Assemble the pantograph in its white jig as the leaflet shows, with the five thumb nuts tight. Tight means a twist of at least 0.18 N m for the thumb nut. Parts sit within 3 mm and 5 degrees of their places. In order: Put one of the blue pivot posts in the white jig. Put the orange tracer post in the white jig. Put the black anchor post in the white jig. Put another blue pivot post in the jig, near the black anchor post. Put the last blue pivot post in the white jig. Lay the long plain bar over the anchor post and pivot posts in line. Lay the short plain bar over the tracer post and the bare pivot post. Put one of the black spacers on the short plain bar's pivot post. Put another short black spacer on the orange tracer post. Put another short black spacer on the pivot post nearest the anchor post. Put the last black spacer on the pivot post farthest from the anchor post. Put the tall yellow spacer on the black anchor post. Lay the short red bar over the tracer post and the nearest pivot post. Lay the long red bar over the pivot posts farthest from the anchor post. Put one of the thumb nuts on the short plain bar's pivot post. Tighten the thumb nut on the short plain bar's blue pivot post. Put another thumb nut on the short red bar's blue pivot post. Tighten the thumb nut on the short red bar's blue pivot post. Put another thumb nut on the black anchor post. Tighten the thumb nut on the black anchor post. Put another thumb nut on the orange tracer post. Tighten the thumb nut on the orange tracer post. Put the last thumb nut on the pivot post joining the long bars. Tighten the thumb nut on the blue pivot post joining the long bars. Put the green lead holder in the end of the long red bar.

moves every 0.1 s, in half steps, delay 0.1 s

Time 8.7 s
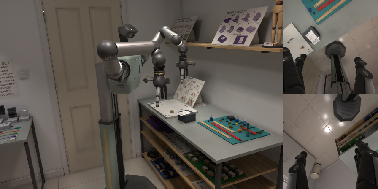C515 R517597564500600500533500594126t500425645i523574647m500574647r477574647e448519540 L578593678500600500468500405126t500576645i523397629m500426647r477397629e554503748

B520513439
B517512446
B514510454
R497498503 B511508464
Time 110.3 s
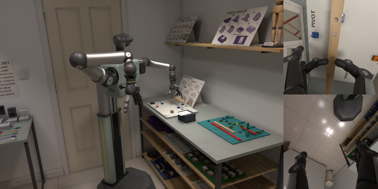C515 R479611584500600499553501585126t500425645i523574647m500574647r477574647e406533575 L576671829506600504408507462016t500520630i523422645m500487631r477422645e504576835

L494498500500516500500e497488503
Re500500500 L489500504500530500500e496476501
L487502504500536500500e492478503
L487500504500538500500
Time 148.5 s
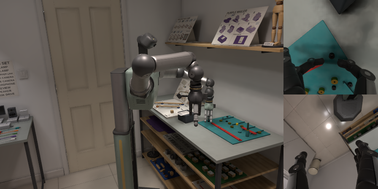C515 R562611526500600499520501598126t500425645i523574647m500574647r477574647e497534492 L634690711498600498530503595031t500525629i523397629m500477631r477400631e575592745

hold
L498500501
L498514501
L500528500
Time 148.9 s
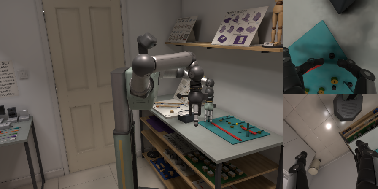C515 R562611525500600499520501598126t500425645i523574647m500574647r477574647e497534492 L634690711498600497530503595031t500525629i523397629m500477631r477400631e575592745

L499532498
L499526498
L498516501
L498504501
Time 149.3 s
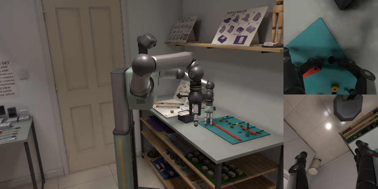C515 R562611525500600499520501598126t500425645i523574647m500574647r477574647e497534492 L634697711498600498530503595030t500525629i523397629m500477631r477400631e576595743

hold
Lt500499501m500502500r500497498
Lt500496501m500506500
Lt500492501m500509500
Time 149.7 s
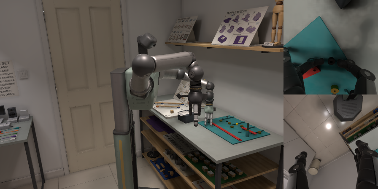C515 R562611525500600499520501598126t500425645i523574647m500574647r477574647e497534492 L634697711498600498530503595029t500524628i523397629m500478631r477399631e576595743

Lt500489501m500511500
Lt500490500m500506499
Lt500495500
Lt500500498i500503502m500507496r500502502
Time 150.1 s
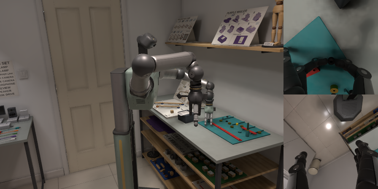C515 R562611526500600499520501598126t500425645i523574647m500574647r477574647e497534492 L634696712499600498530502595014t500517629i523397629m500486631r477397629e576595744

Lt500496495i500506505m500515490r500506505
Lt500492493i500506505m500520487
Li500506505m500517489r500506505
Lt500489495i500506505m500518490r500506505
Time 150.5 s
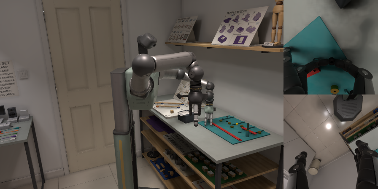C515 R562611525500600499520501598126t500425645i523574647m500574647r477574647e497534492 L634697711498600498530503595012t500518627i523402633m500489629r477402633e576595743

L497488499i500506505r500506505
L498476501i500507505r500506505
L498464501t500489494i500507504m500518489r500506504
L498462501
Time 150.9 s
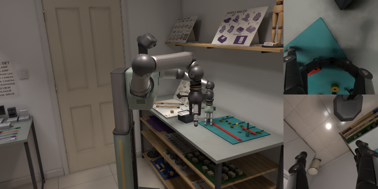C515 R562611525500600499520501598126t500425645i523574647m500574647r477574647e497534492 L634694711498600498530503595011t500517628i523409639m500489630r477408638e575593744

L498474501t500490495i500506503m500517490
Li500507504r500504502
L498498501i500507504m500516490r500504502
Lt500491495i500507503r500504503
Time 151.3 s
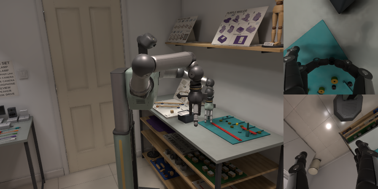C515 R562611525500600499520501598126t500425645i523574647m500574647r477574647e497534492 L634689711498600497530503595011t500517628i523416642m500489630r477413641e575592745

Lm500515491r500505502
Li500503501r500503502
Lt500491496r500500499
L498498501r500501500
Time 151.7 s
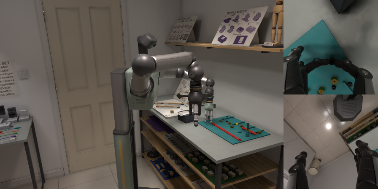C515 R562611525500600499520501598126t500425645i523574647m500574647r477574647e497534492 L634690711498600497530503595011t500517628i523422645m500489630r477417643e575592745

Lt500492496
Lm500514491r500504502
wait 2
L494460508
L487424519e488454521
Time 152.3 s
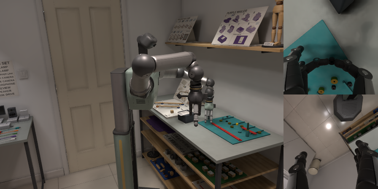C515 R562611525500600499520501598126t500425645i523574647m500574647r477574647e497534492 L634689711498600498530503595011t500517628i523422645m500489631r477421645e574591746

L475414540500496500500e471436535
L461428561500492500500e459440543
L452444579500490500500e442452549
L447460587500490500500e434472549
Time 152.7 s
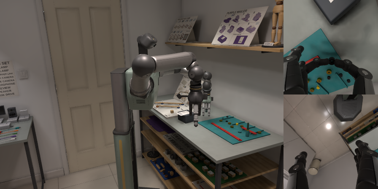C515 R562611525500600500520500598126t500425645i523574647m500574647r477574647e497534492 L628672722499600498527503596011t500517628i523422645m500489631r477421645e564578756

L446476592501490502500
L447484593501490502500
L447490593500490500500
L443494595500490500500
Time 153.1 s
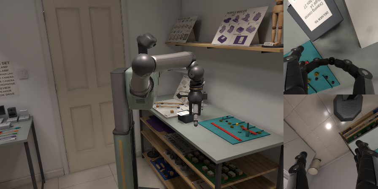C515 R562611526500600499520501598126t500425645i523574647m500574647r477574647e497534492 L618668739499600497520503598011t500517628i523422645m500489630r477421645e552577762

L443496595500490500500
L445498594500488500500
L445498594502488499500
L445500594502490499500
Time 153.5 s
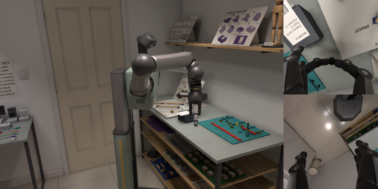C515 R562611526500600499520501598126t500425645i523574647m500574647r477574647e497534492 L606667760499600497512503599011t500517628i523422645m500489630r477421645e537578768

L443504595500490500500
L443508595500488500500
Re503498501 L446514592502488499500e472482503
L446522592503490501500e482478502
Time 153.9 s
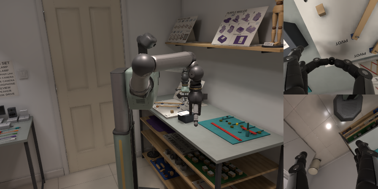C515 R562611526500600499520501598126t500425645i523574647m500574647r477574647e497534492 L592669783499600497502503600011t500517628i523422645m500489630r477421645e524577770

L451534581503492501500
L463544565502494499500
L475548540500496500500
L488544515
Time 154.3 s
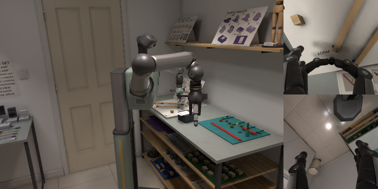C515 R562611526500600499520501598126t500425645i523574647m500574647r477574647e497534492 L584676798499600497497503600011t500517628i523422645m500489630r477421645e523575771

L494526502
hold
hold
hold
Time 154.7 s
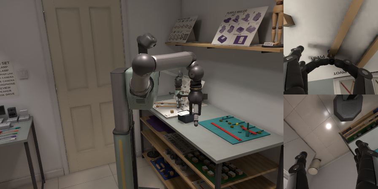C515 R563611526500600499520501598126t500425645i523574647m500574647r477574647e497534492 L582682801499600497497503600011t500517628i523422645m500489630r477421645e525576770

hold
hold
hold
L499498496
hold
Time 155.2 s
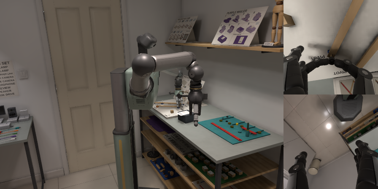C515 R562611526500600499520501598126t500425645i523574647m500574647r477574647e497534492 L582682800499600497497503600011t500517628i523422645m500489630r477421645e525576770

L499496498
hold
hold
L497502499
